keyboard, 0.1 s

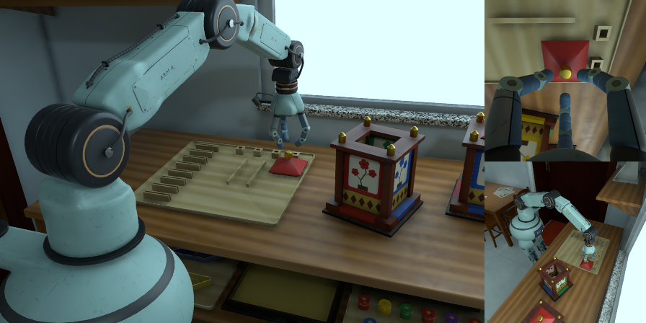R 97 561 1238, 0 100 1, 79 -1 62, 40, tips 0 -28 147, 24 14 147, -24 14 147. Base. Camera 660, -3 45 89, 100 6 0

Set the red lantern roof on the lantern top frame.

-
